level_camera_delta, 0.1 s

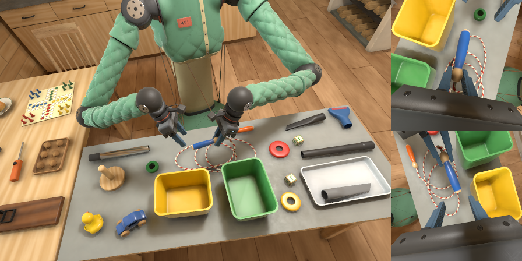R -136 697 472, 41 90 -17, 2 -20 -98, 55. L -6 742 477, -44 87 -22, -22 13 97, 23. Camera 915, -10 81 58, 99 12 0

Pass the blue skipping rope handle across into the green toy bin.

R457475510495513505500 L513495490502484501477
